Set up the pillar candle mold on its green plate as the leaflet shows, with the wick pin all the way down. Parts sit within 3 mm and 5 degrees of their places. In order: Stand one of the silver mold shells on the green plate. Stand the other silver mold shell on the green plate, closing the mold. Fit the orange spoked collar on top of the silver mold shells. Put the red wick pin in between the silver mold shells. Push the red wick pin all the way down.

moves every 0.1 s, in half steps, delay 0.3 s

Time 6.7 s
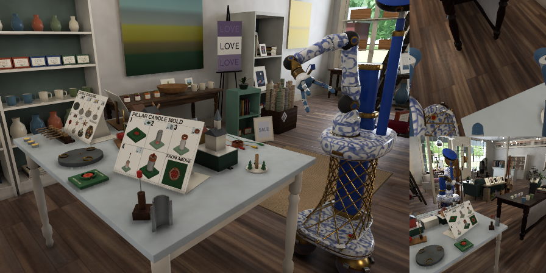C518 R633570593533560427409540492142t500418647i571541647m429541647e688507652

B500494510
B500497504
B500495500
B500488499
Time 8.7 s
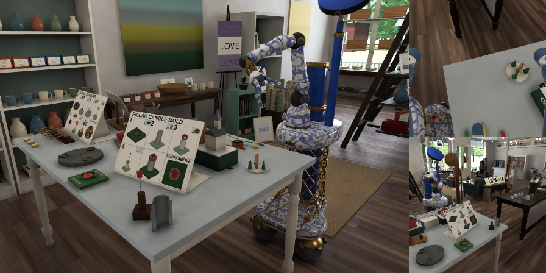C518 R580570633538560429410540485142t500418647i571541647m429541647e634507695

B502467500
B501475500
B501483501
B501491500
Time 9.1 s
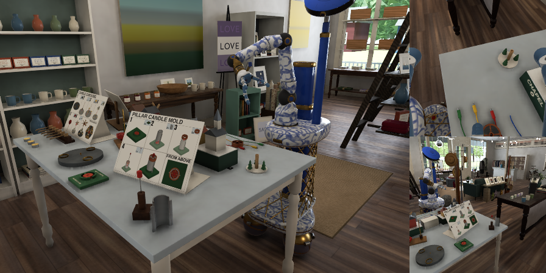C518 R566570644538560429410540485142t500418647i571541647m429541647e618507707

hold
hold
hold
hold
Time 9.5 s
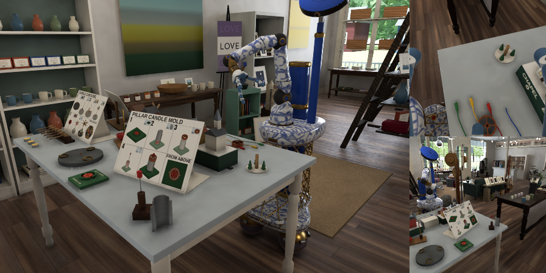C518 R561570648538560429410540485142t500418647i571541647m429541647e612507711

hold
R492506506500496508500t500503500i497498500m503498500
R482514514502492518500t500509500i493496500m507496500
R470524520504486526500t500512500i490494500m510494500
R464530526504480534500t500511500i491495500m509495500
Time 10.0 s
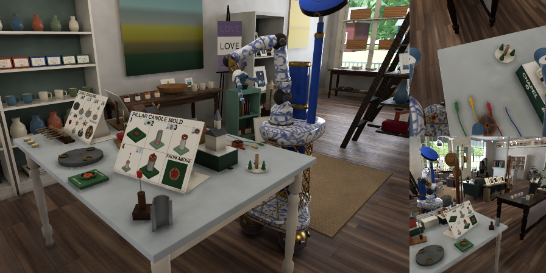C518 R561570648538560429410540485142t500418647i571541647m429541647e612507711

R456534532506476540500t500508500i491495500m509495500
R452534536506472544500t500506500i491495500m509495500
R448534537506468544500t500505500i491495500m509495500
R446532537506466544500t500505500i491495500m509495500
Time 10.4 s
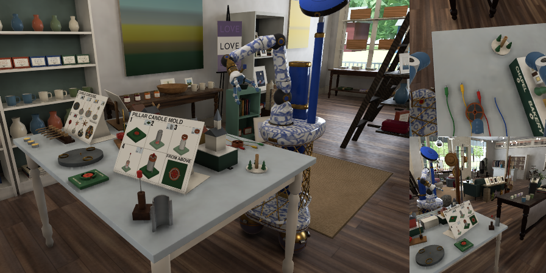C518 R555574652534567434406524476124t500430647i561535647m439535647e609507711

R448526537504464544500t500506500i491495500m509495500
R450524536504462542500t500507500i491494500m509494500
R450522536506460540500t500508500i490494500m510494500
R450522536506460538500t500508500i490494500m510494500
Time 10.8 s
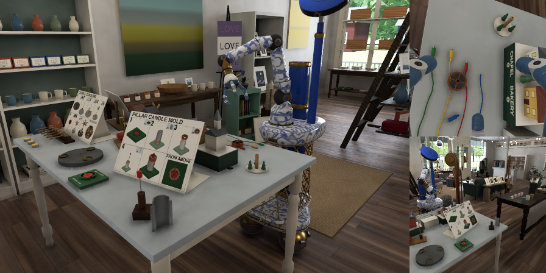C518 R544582660524579443410496456104t500437647i551529647m449529647e605508711

R450520536506458536500t500508500i490494500m510494500
R450518538506458536500t500508500i489494500m511494500
R452516536508458534500t500509500i489494500m511494500
R454516538508456534500t500512500i495497500m505497500
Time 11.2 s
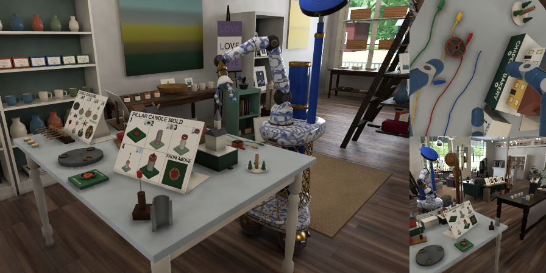C518 R534587667516586452431474432081t500446647i540523647m460523647e600509710

R452516538510456532500t500512500i495497500m505497500
R454516538510454530500t500513500
R454514538510454528500t500503499i493496498m507496498
R454514540512454528500t500510497i485491494m515491494
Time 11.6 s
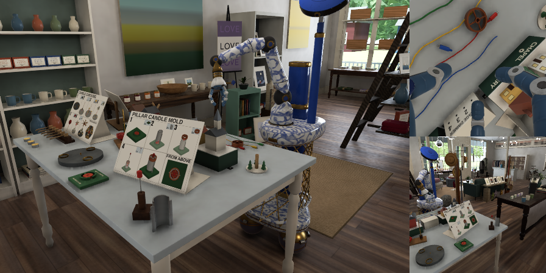C518 R523591676508591460465465413056t500457647i528516647m472516647e595511711

R454514540512454528500t500503499i498499499m502499499
R458514540514452526500t500503500i504503501m496502501
R458512542514452524500i508505503m492505503
R458512542514450524500
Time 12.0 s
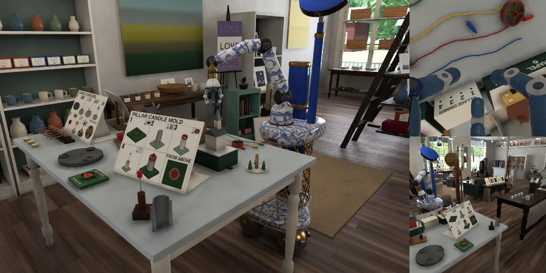C518 R513594684501595468503468405039t500468646i522512645m478512645e590513711

R458510542516450522500
R458510542516452520500
R460510542518450518500
R460510542518450518500
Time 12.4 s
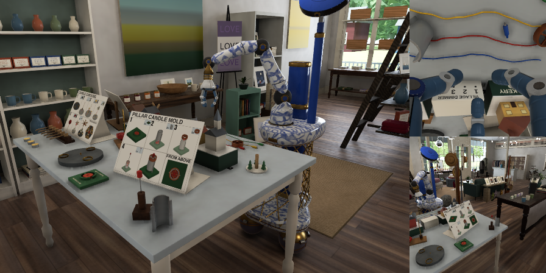C518 R503597693494597476541480411042t500471646i525514646m475514646e585515713

R462510542518452518500
R466510540516456514500
R472514532514464512500
R480520524512472508500
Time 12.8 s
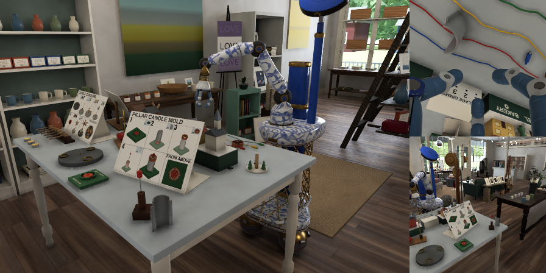C518 R494599703488598485572498431042t500471646i525515647m475515647e581518715

R490530512
R498534504502496502500
R500524500
hold
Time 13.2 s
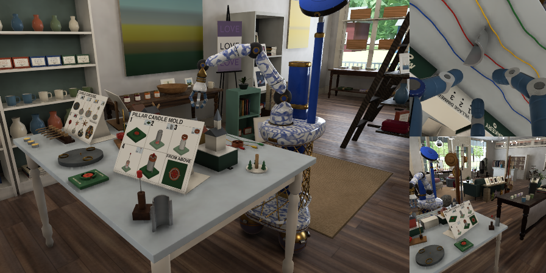C518 R488602710483598491588511453042t500471646i525515647m475515647e577520717

hold
hold
R500516496i498499499m502499499
R500536492500502500500t500504499i494496498m506496498
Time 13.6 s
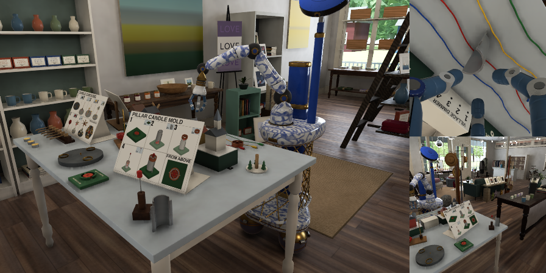C518 R488607710482598491588512455042t500471646i525515647m475515647e576521717

R500548492502504500500t500500501i500499500m500499500
R500550492t500502499i497498499m503498499
R500546494500502502500t500500501i500500501m500500501
R500542498t500504500i497499501m503499501
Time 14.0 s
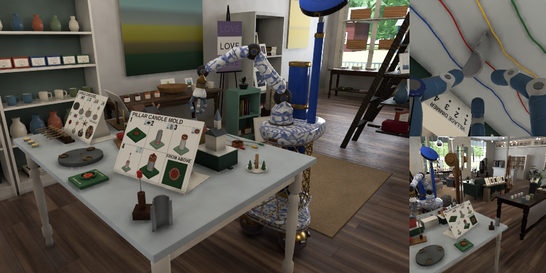C518 R488612709482598491588512454037t500472646i522513645m478513646e575521717

R500538500
R500532500t500500501i499500500m500501500
R500520500t500504499i495497498m505497498
Rt500502500i499500500m501500500
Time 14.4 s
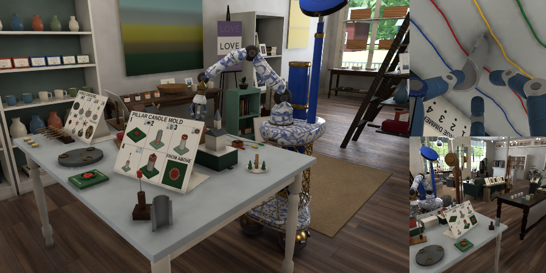C518 R487621708482598492587513453034t500474646i521512646m479512646e572523716

Rt500503499i497498499m504498499
Rt500501501i500500501m500500501
Rt500504501i497498501m503498501
hold
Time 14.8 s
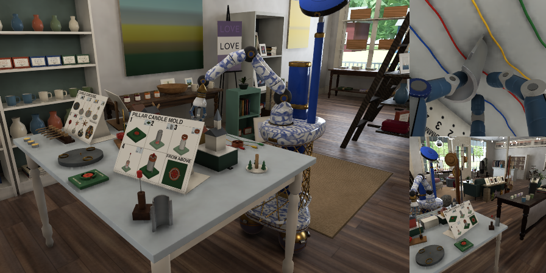C518 R487625708482598492587513453027t500477646i518511646m482511646e570525716

Rt500506500i496498500m504497500
Rt500506500i495497500m505497500
Rt500506500i495497500m505497500
Rt500506500i495497500m505497500
Rt500506500i495497500m505497500
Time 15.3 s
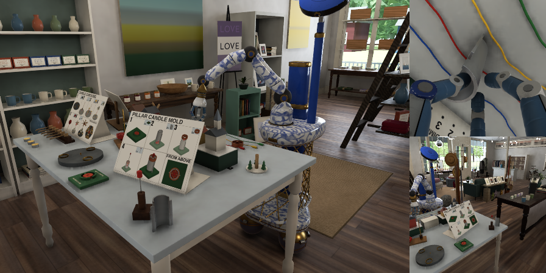C518 R487625708481598492587513453019t500482647i515509647m485509647e570525716

Rt500506500i495497500m505497500
Rt500506500i495497500m505497500
Rt500501499i500499499m505497499
Rt500505497i495496497m505497497
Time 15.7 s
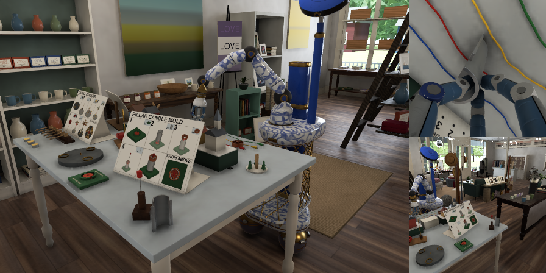C518 R487625708481598492587513453006t500489647i510506647m490506647e570525716

Rt500509494i490493493m509494493
Rt500513493i487491491m511492491
Ri488492492m510492492
Rm510492493
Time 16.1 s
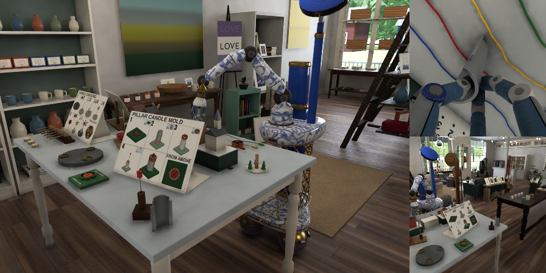C518 R487625708482598492587513453002t500490647i508505647m493505647e570525716

Rt500511494i490492493
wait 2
R500482500
R500462500m509492494
R502444500502500502500
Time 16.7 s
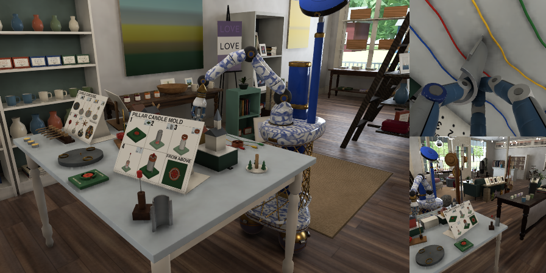C518 R487625708482598492587513453000t500491647i507505646m494504646e570525716

R502436500502502506500i495493496m503492496
R500422498504502510500t500512494i494492495m504491496
R500412500506502514500
R500416500506500516500m504490496
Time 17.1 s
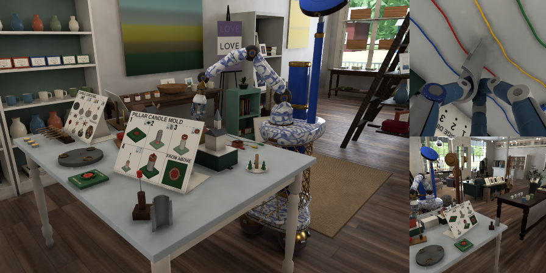C518 R488618708481598492587513453000t500491647i505504645m497504645e573523716

R502424500506500514500m503490496
R502444500504500510500
R500460500504502508500
R500478500t500513493i495492496
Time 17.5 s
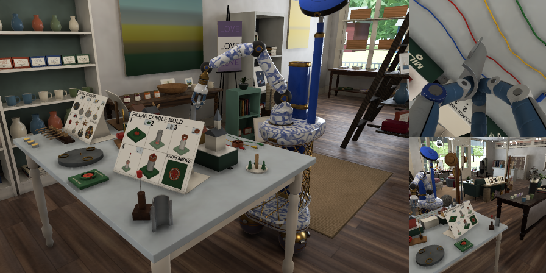C518 R487601708472596496585523453000t500490647i505504645m497504645e582517715

hold
hold
Ri496492496m502490496
hold
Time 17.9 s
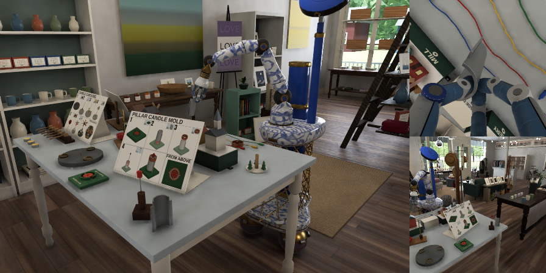C518 R488592708466594499583530453000t500490647i505504645m497504645e587514714

B500503500
B499509499
B499517498
B498524498
Rt500514493i497491497m501490497 B498530497
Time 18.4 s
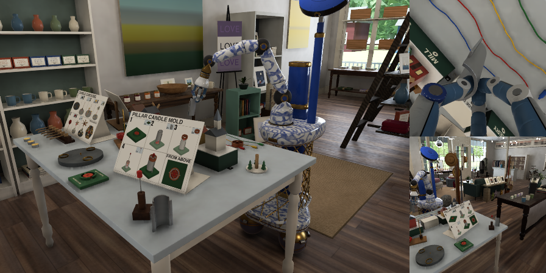C518 R488592708466594499583529453000t500490647i505504645m496504645e588514714

B498535497
B498541496
B497547496
B496551495
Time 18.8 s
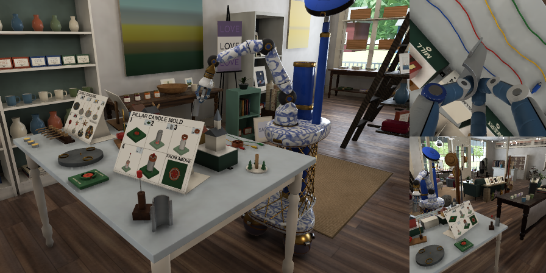C518 R495592703466594499583529452000t500490647i505504645m496504645e595514708

Rt500515492m501491497 B496553495
B496556495
B497557495
B497558494
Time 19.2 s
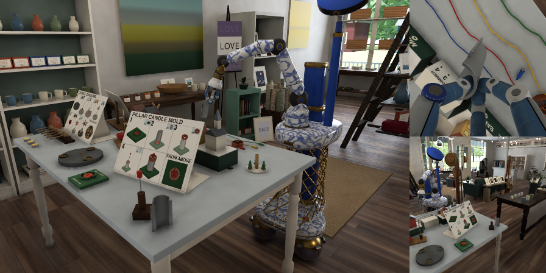C518 R510592693466594500582529451000t500490648i504503646m496503645e610514697

B496556494
B495555495
B494552496
B494550496
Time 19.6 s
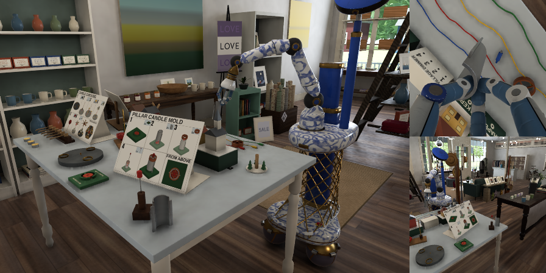C518 R528592681466594500581529450000t500490648i504503646m496503645e628514683

B495545496
B497541496
B498535497
B498529498
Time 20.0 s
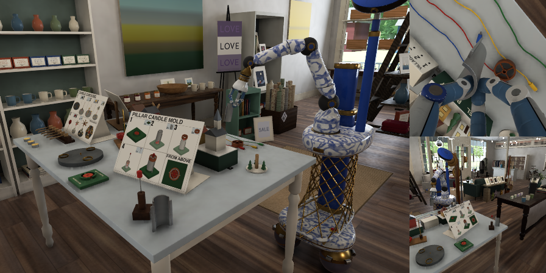C518 R545592668466594501581529449000t500490648i504503646m496503645e646514670

B499522499
B501516498
B501509498
B501505497
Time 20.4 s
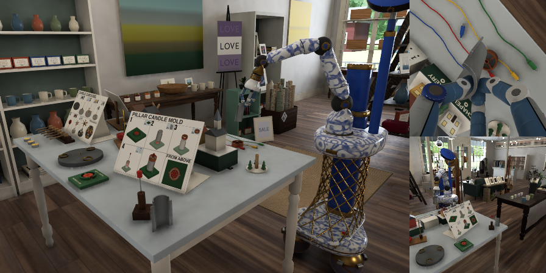C518 R559591663466594501580530448000t500490648i504503646m496503645e658514661

B501505494
B501508487
B500513479
B500517472
